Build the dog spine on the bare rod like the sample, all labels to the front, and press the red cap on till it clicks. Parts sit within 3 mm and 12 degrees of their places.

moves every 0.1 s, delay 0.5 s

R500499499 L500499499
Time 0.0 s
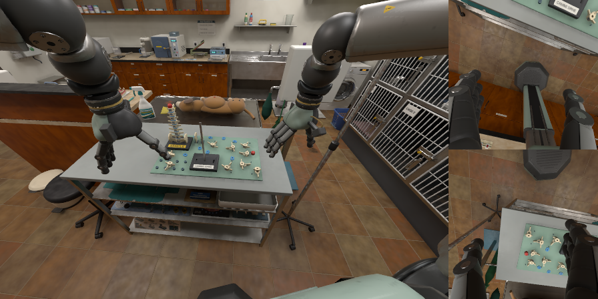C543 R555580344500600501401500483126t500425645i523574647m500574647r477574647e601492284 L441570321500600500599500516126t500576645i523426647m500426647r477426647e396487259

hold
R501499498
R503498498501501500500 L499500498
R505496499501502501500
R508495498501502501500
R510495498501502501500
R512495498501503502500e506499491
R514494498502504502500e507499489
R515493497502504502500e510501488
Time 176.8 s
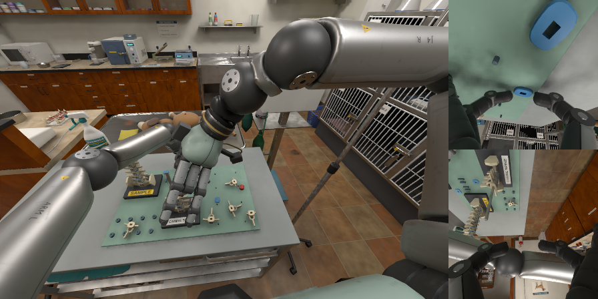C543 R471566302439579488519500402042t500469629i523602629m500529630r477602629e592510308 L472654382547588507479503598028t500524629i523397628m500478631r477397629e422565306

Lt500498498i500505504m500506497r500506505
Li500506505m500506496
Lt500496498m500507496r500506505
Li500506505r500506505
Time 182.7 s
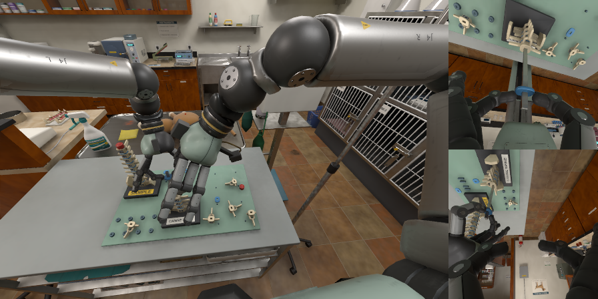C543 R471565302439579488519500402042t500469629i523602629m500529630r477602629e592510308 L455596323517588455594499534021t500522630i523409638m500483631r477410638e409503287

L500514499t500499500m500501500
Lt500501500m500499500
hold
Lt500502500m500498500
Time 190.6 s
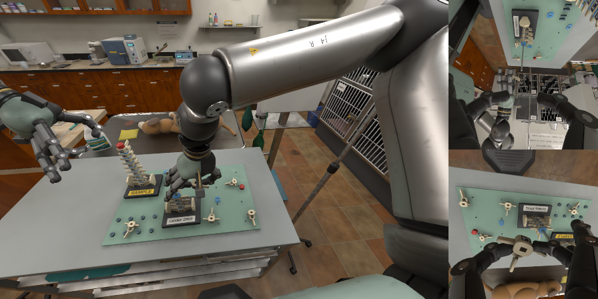C543 R475588313484598507406487468025t500477629i523581644m500520630r477579644e562502312 L417559323569572504495500600038t500529628i523398629m500473630r477402633e362518243

R496506504t500505498i500499500m500493497r500499500
Rt500503498i500500499m500496498r500501500
R502500500501500501500t500502499i500502498m500497499r500504498
Ri500505497r500507497
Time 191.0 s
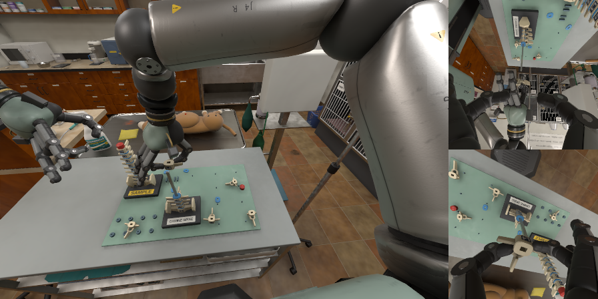C543 R457578321488599493418486444025t500478629i523580644m500520630r477578645e543497307 L417559323570572504494500600038t500529628i523398629m500473630r477402633e363518242

Ri500506497r500507496 Lr500496496
R501499498i500506497r500506497
hold
hold
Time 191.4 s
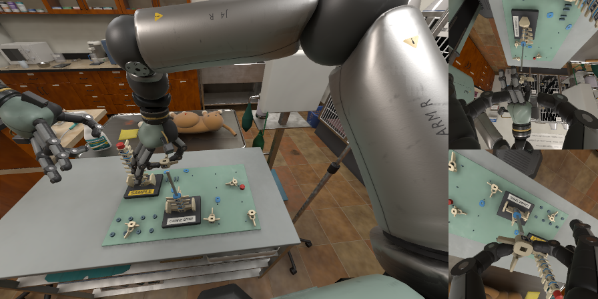C543 R455580323489599491420486441025t500478629i523579644m500520630r477579645e537498307 L417559323569572504494500600038t500529628i523398629m500473630r477403634e363518242

L502499498
L501499498r500496497
Ri500501499m500496498r500501499
hold
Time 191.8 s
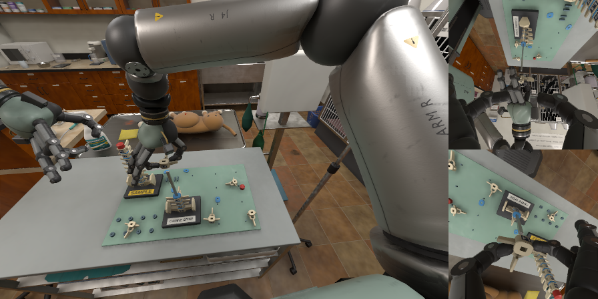C543 R454580323489599492421486441025t500477629i523586641m500520630r477586641e537498307 L417559323570572504494500600038t500529628i523398629m500473630r477403634e363518242

Lr500496496
R501503499500501499500
R501510498500502497500 Lr500496497
R501513498500502497500
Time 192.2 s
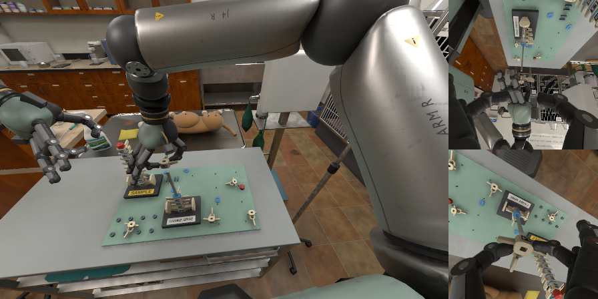C543 R455580323489599492420486441025t500477629i523587640m500520630r477587641e537498307 L417559323570572504494500600038t500529628i523398629m500473630r477402634e362518242

R501511498501501498500
R501509499
R502508499500500500500
R502506499
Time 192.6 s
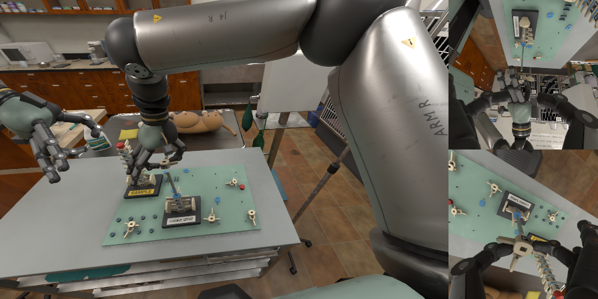C543 R454581323490599492420487442025t500477629i523588639m500520630r477588640e536498307 L417559323569572504494500600038t500529628i523398629m500473630r477401632e362518242

R502503499
hold
hold
hold
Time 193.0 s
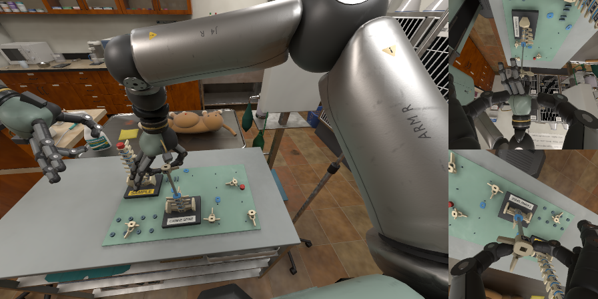C543 R454587323493599493419490443025t500477629i523588639m500520630r477588640e534501308 L417559323570572504494500600038t500529628i523398629m500473630r477397629e363518242

hold
hold
R502499498
hold
hold
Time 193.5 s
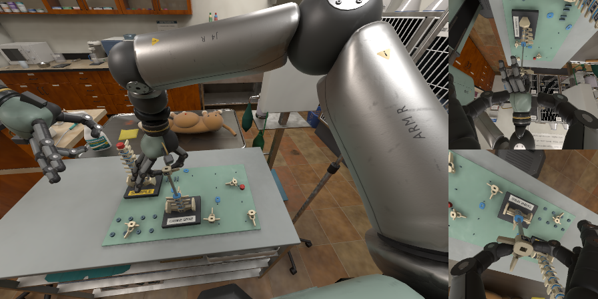C543 R454588323493599492419490443025t500477629i523588639m500520630r477588640e534502309 L417559323570572504494500600038t500529628i523398629m500473630r477397629e363518242

hold
R502509499506501504500i500501500m500497499r500501500
R502520499512501508500i500502499r500502499
R503524499518502513500e523507511
R503525499522503516500e522506509
R503526499525503518500e514508508
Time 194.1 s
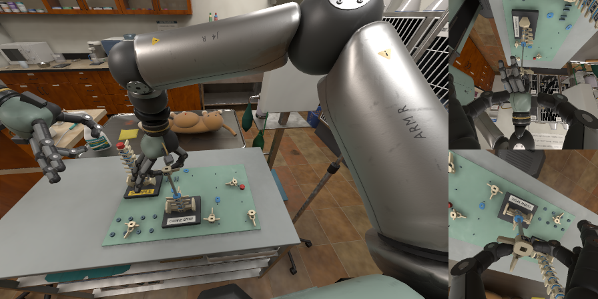C543 R455588322493599492419490443025t500477629i523588639m500520630r477588640e534502309 L417559323570572504494500600038t500529628i523398629m500473630r477397629e363518242

R502527500523503517500e502511508
R502534500515502511500m500495498e491518510
R502541500507500505500i500499501r500499501e486524511
R502537500t500503499i500498501m500494498r500498501
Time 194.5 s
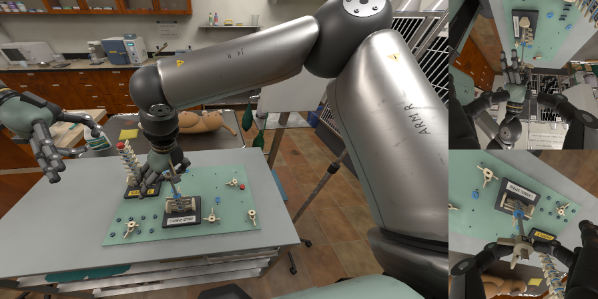C543 R454596323479597514419490443026t500477629i523589639m500521630r477590639e541504312 L417559323570572504494500600038t500529628i523398629m500473630r477397629e363518242

R502529500501500501500t500502499m500496499
R502515500t500501500i500499500m500498500r500499500
R502505500t500499500i500502499m500500501r500502499
R502500500i500502499m500501500
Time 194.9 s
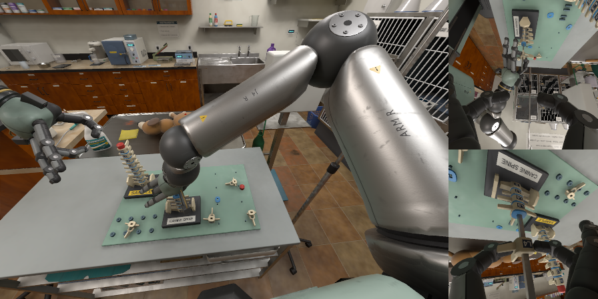C543 R454610324462583540418490443027t500477629i523590639m500522630r477590639e542509316 L417559323570572504494500600038t500529628i523398629m500473630r477397629e362518243

Rt500498500
Rt500498500m500501499
Rt500496500m500503499
Rt500493500i500504497m500506500r500504497
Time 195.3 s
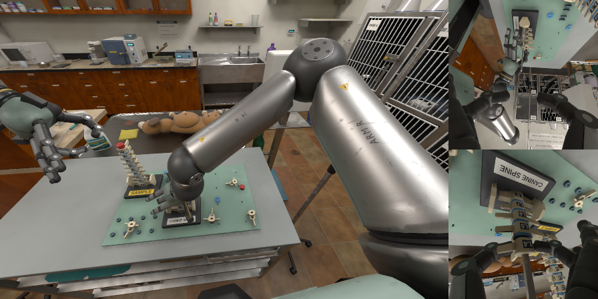C543 R454620323460582541419489443027t500477629i523588639m500522630r477588640e539516319 L417559323570572504494500600038t500529628i523398629m500473630r477397629e363518242

Ri500508494m500507500r500508494
Ri500509494m500504500r500510493
Rt500498500i500509494m500501500r500508494
Rr500505496
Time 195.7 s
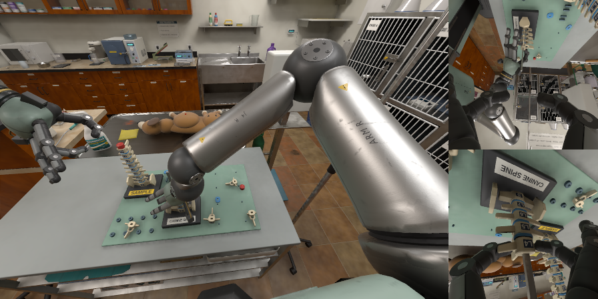C543 R454620323461582541419489443030t500476629i523590639m500524631r477590639e539517319 L417559323570572504494500600038t500529628i523398629m500473630r477397629e363518242

Ri500503497r500503497
hold
Ri500501499
Ri500504496
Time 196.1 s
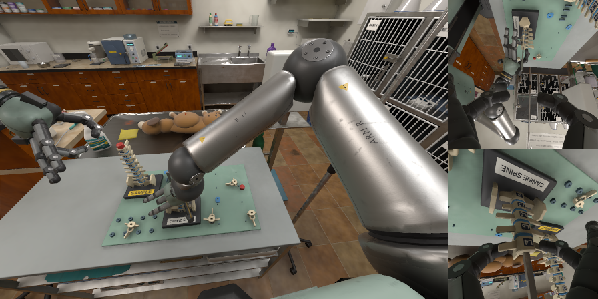C543 R454620323461582541419489443042t500470629i523597633m500530630r477598633e539517319 L417559323570572504494500600038t500529628i523398629m500473630r477397629e362518242

Ri500504496
R502497499i500504496 L503500501
R504488496i500502498 L511503511500501499500
R508478493500498500500 L522507523500502498500
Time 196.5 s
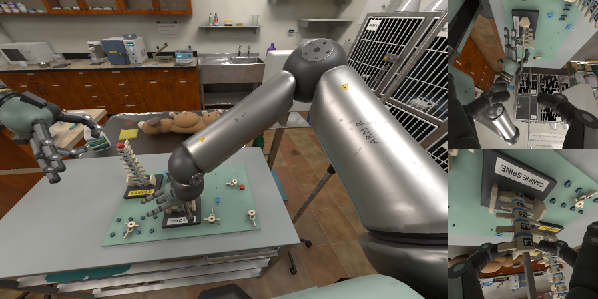C543 R454620323461582541419489443042t500469629i523600632m500529630r477602630e539517319 L417559323570572504494500600038t500529628i523398629m500473630r477397629e363518242

R516477493500490499500 L531512535500502497500
R523482495499480499500t500503500i500504497m500499500e551490501 L537514543500503496500
R529492499499470499500t500504500m500496500e566499502 L538514544501503495500
R531500502499464499500t500504499i500503498m500494499r500499501e570512503 L535512540501502496500
R530506504499459499500t500501500i500502498m500499500r500501500e564520501 L528511532501502496500
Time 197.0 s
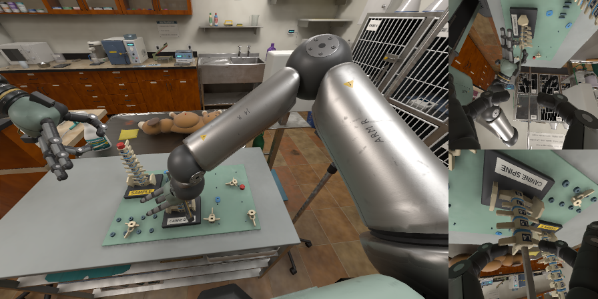C543 R455616323460582541419489442042t500469629i523599632m500529630r477602629e540515319 L420560327570571503496500600038t500529628i523398629m500473630r477397629e363518244

R528511505500456498500m500499500 L522508525
R525515507501455498500t500505498i500498501m500492497r500497503 L512504514501500498500
R522517508501455497500t500501500i500501499m500499501r500499501 L505500504
R520518508502455497500t500502499m500496499 L500500499
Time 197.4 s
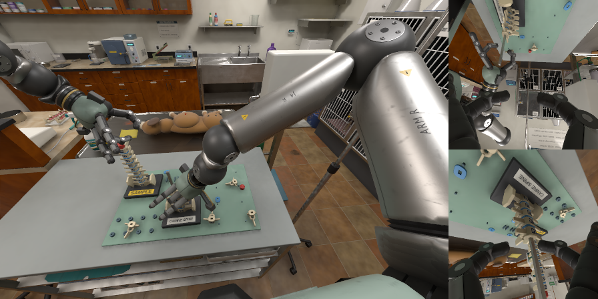C543 R464611321451583525443491419038t500472629i523602630m500528630r477602629e560511318 L434566344574567500500501600038t500529628i523398629m500473630r477397629e370519261

R519518508502455497500t500499501i500503498m500503502e478508509 L499500498500500500500
R518519509502456498500i500504496e469510511
R518521510503455499500i500503497e461510511
R515520511503456500500e456509509 L501499499
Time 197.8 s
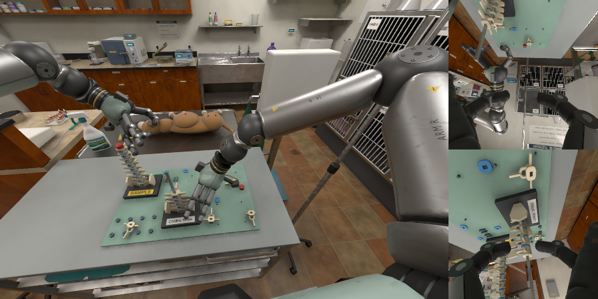C543 R476617324449585492503493400031t500474628i523599632m500523629r477601631e580519317 L442569353577564498502500600038t500529628i523398629m500473630r477397629e375522272

R513520512502456500500m500501500e450514508
R510521513501457501500e445519506
R508524514500458501500e440523503
R505525511500468501500e451526501
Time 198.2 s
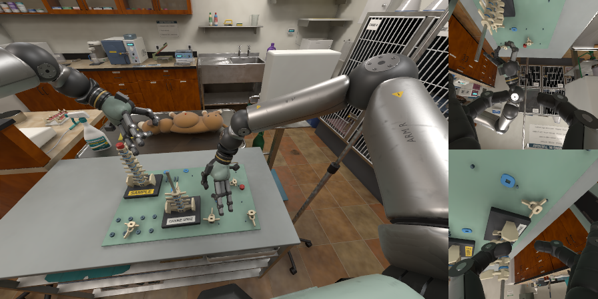C543 R485626327467588465565495424032t500474629i523601631m500524630r477602630e573522321 L442569353577564498502500600038t500529628i523398629m500473630r477397629e376522273

R503526506500481501500e467525500
R503519502500491500500e481518500
R503507500501497500500
hold
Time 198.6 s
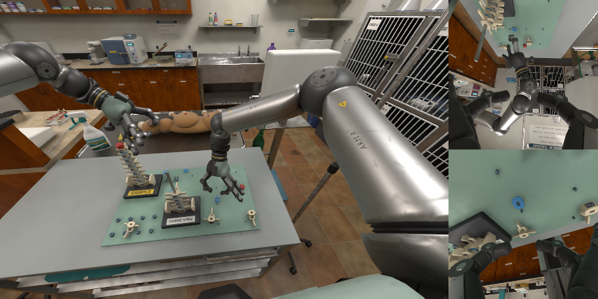C543 R491635333494588454598496481033t500474629i523603629m500525631r477602629e553528324 L442569353577564498502500600038t500529628i523398629m500473630r477397629e376522272

hold
hold
hold
R500500499
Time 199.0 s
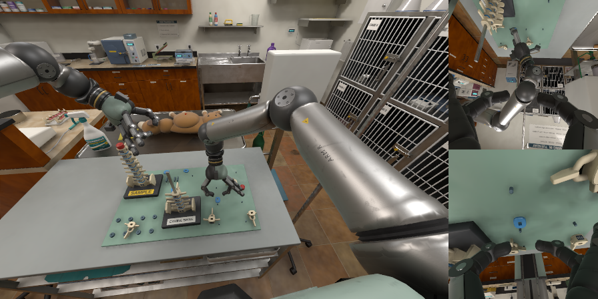C543 R492645335506588453600497506034t500474629i523603629m500525631r477602629e539537325 L442569353577564498502500600038t500529628i523398629m500473630r477397629e376522272

hold
hold
R500510498
R499519497e493522501
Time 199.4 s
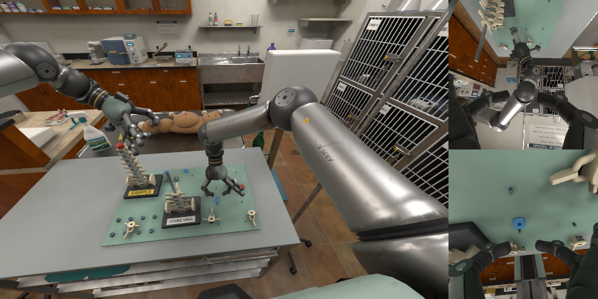C543 R492645335506588454600497506034t500474629i523603629m500525631r477602629e539537325 L442569353577564498502500600038t500529628i523398629m500473630r477397629e376522272

R499522497500499500500e492525501
R501519499t500502500m500498500e494522501
R501511499t500505500m500495500
Rt500505500
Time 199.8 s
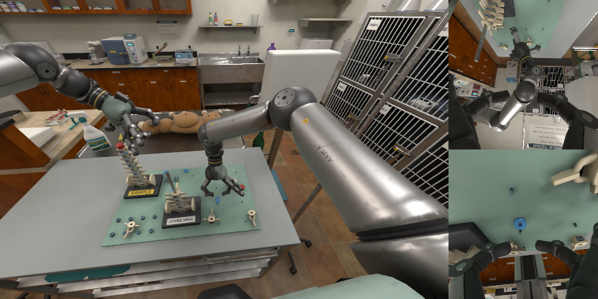C543 R492646335505588454600497506034t500474629i523603629m500525631r477602629e539537325 L442569353577564498502500600038t500529628i523398629m500473630r477397629e376522272

Rm500495500
Rt500503500m500495500
Rm500495500
Rt500503500m500495500
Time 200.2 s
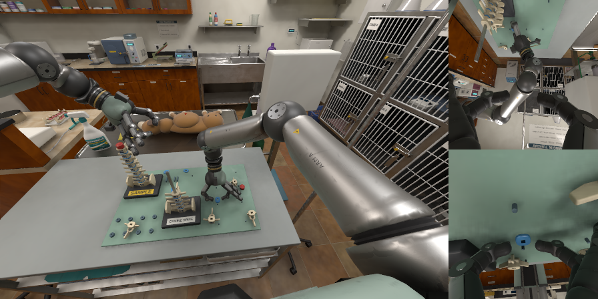C543 R491654335506588453600497507032t500474629i523603628m500524631r477602629e537546325 L442569353577564498502500600038t500529628i523398629m500473630r477397629e376522272

Rt500504500m500495500
Rm500495500
Rt500504500m500498500
Rt500501499i500498502m500497498
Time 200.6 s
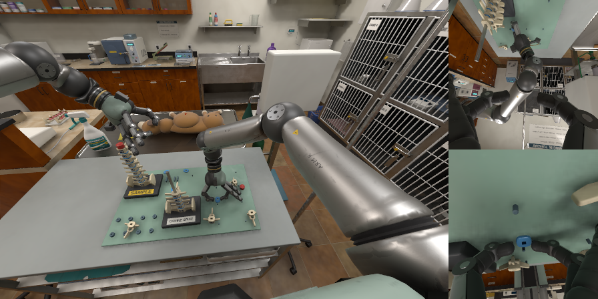C543 R491654335506588454600496507023t500478629i523604628m500518631r477602629e537547326 L442569353577564498502500600038t500529628i523398629m500473630r477397629e376522273

Rt500502498i500494505m500495497r500497503
Rr500493505
Rt500504498i500494505m500493497r500492506
Ri500494505m500494497r500494505
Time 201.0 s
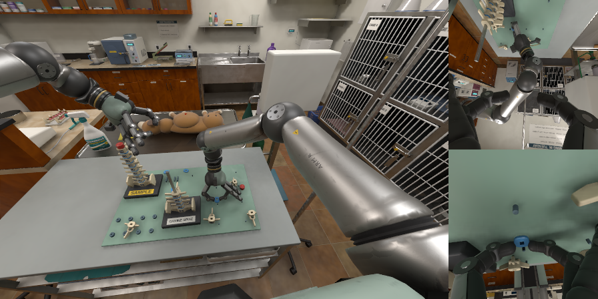C543 R491654335506588454600497507017t500480630i523604628m500515631r477602629e537546326 L442569353577564498502500600038t500529628i523398629m500473630r477397629e376522273

Ri500494505r500493505
hold
R502498498
R501485498499501501500r500495503 L500498499
R499469497499504501500i500494505r500495503 L499497500
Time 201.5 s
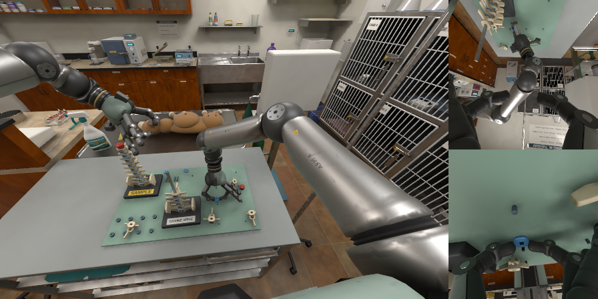C543 R491654335507588454600496507017t500480629i523603629m500514631r477596634e536546326 L442569353577564498502500600038t500529628i523398629m500473630r477397629e376522273

R494455495499513501500t500503499i500494505m500495498
R489447491499523501500t500502499i500494505m500496498r500499500
R485444489499532501500i500493505r500502498 L502499498
R482444486499537501500i500496503r500504497
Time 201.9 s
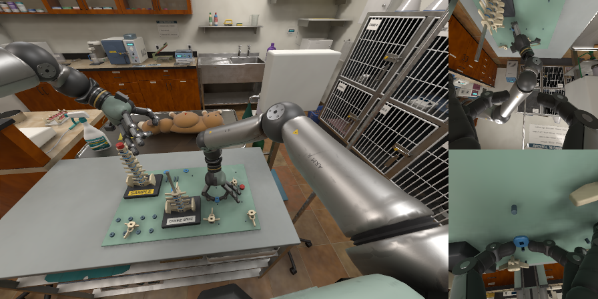C543 R491654335507589454600496507016t500480629i523602629m500514631r477590639e537546326 L442569353577564498502500600038t500529628i523398629m500473630r477397629e376522273

R482446484499538500500m500495498
R481445484499538500500t500503499i500498501r500501500
R479446484500537500500t500504498m500494497r500499501
R476446483500536499500i500497502r500497502
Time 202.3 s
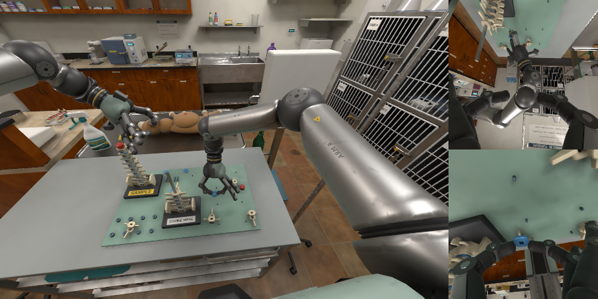C543 R488637333497588453599497488016t500480629i523595636m500514631r477585642e547537326 L442569353577564498502500600038t500529628i523398629m500473630r477397629e377521272

R471450485500533499500i500496502r500495503e500485497
R466453488500531499500i500495503
R464460490500528499500r500496502
R466471491500523500500i500497502
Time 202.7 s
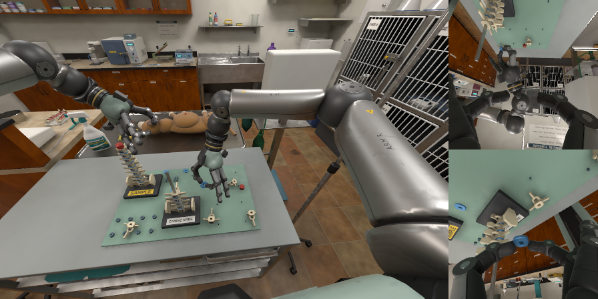C543 R479612328471588462577498436016t500480629i523590639m500514631r477589639e569536325 L441569353577564498502500600038t500529628i523398629m500473630r477397629e376521272

R474487494500516501500
R486501497500509500500
R496505498500504500500
R500502499t500503499i500502498m500496498r500503499
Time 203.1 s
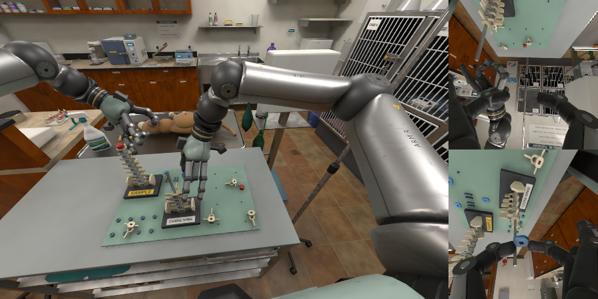C543 R465589323457588482536498407016t500480629i523586641m500514631r477585642e570530324 L441569354577564498502500600038t500529628i523398629m500473630r477397629e376522273

Ri500504497r500505497
Ri500506496r500506497
Rr500505497
hold
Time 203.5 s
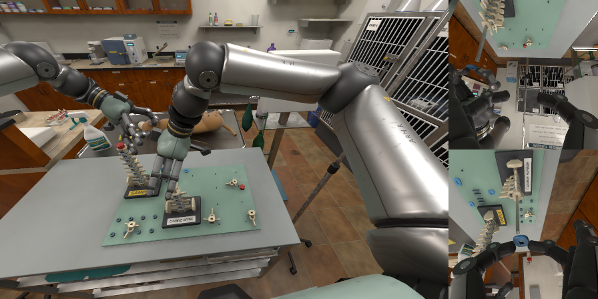C543 R454583321454589493511497401016t500480629i523583643m500514631r477582643e562526324 L441569354577564498502500600038t500529628i523398629m500473630r477397629e377522273

R502499499501502500500
R502498500503506500500i500502499r500502499
R502498501504509499500
R502500501504510498500
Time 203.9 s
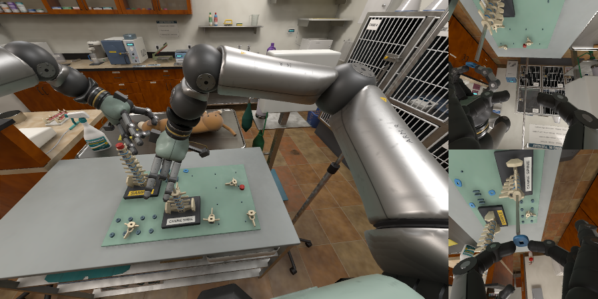C543 R453584321454588493510497401016t500480629i523586641m500514631r477586641e561526324 L441569354577564498502500600038t500529628i523398629m500473630r477397629e376522273

R502503501503508499500
R501506500
R502508499
R502508499
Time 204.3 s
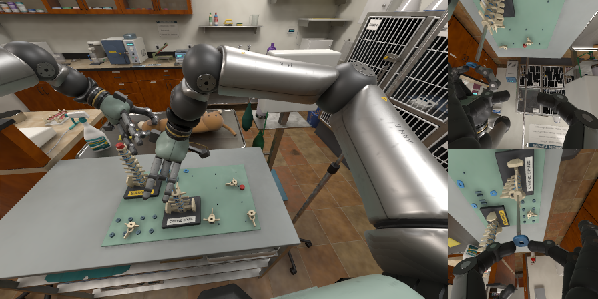C543 R454583321454589497506499400016t500480629i523589639m500514631r477590639e561526324 L441569354577564498502500600038t500529628i523398629m500473630r477397629e376522272

R502505499
R501502499
hold
hold
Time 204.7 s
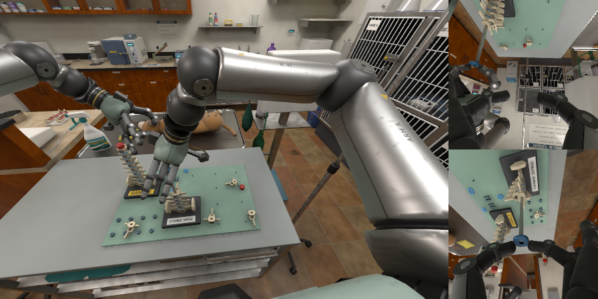C543 R454585322455589505495503400016t500480629i523591638m500514631r477591638e560525324 L441569354577564498502500600038t500529628i523398629m500473630r477397629e377522273

hold
hold
hold
R502498499
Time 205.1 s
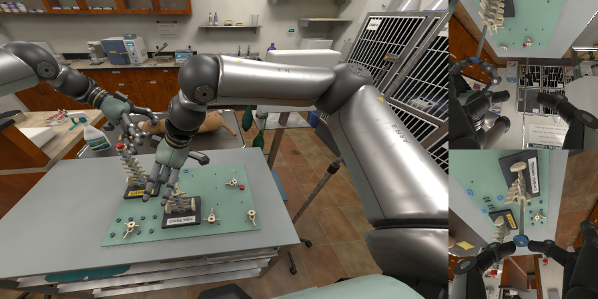C543 R454587322455589505495503400016t500480629i523591638m500514631r477591638e560526324 L441569354577564498502500600038t500529628i523398629m500473630r477397629e376522272

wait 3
R502515499500500503500
R502532498500500507500e515527506
R502545499500500509500
R502550499501499508500
